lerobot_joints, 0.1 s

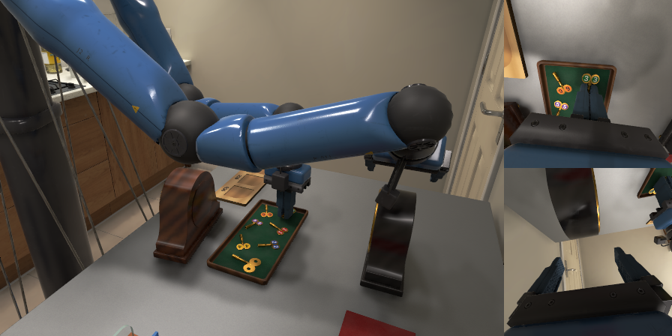R joints 17 44 63 51 -99 -74, 708 -224 213, 26 72 -64, -94 35 1, 94. L joints -35 29 71 0 -100 -84, 513 -86 26, 0 0 -100, 88 -48 0, 6. Torso joints 717. Base. Camera 471 -820 493, -5 90 -44, 100 5 0
{"right_j1.pos": 16.6, "right_j2.pos": 44.2, "right_j3.pos": 63.3, "right_j4.pos": 50.7, "right_j5.pos": -98.5, "right_j6.pos": -73.9, "right_grip.pos": 100, "left_j1.pos": -34.9, "left_j2.pos": 29.0, "left_j3.pos": 70.8, "left_j4.pos": -0.2, "left_j5.pos": -99.9, "left_j6.pos": -83.5, "left_grip.pos": 7, "t1.pos": 716.9, "forward.pos": 0.0, "left.pos": 0.0, "turn_left.pos": 0.0}

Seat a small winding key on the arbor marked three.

{"right_j1.pos": 16.6, "right_j2.pos": 44.2, "right_j3.pos": 63.3, "right_j4.pos": 50.7, "right_j5.pos": -98.5, "right_j6.pos": -73.9, "right_grip.pos": 100, "left_j1.pos": -34.9, "left_j2.pos": 29.1, "left_j3.pos": 69.4, "left_j4.pos": -0.1, "left_j5.pos": -98.6, "left_j6.pos": -77.1, "left_grip.pos": 0, "t1.pos": 716.9, "forward.pos": 0.1, "left.pos": -0.1, "turn_left.pos": 0.0}
